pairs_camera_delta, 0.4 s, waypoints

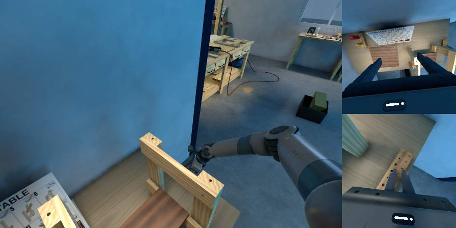R 77 329 989, -47 58 66, 35 -57 74, 19. L -507 44 267, 0 79 61, 66 -45 59, 128. Base. Head -18 37. Camera 923, 0 -79 -61

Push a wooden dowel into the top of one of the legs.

R: position x=+0 y=-4 z=-3 rotation rx=+0.2 ry=+0.1 rz=+0.0 grip=-19 | L: position x=+0 y=+0 z=+1 rotation rx=+0.1 ry=+0.1 rz=-0.2 | base forward=+0 left=+0 turn_left=+0.0 | head pan=+0.1 tilt=+0.1
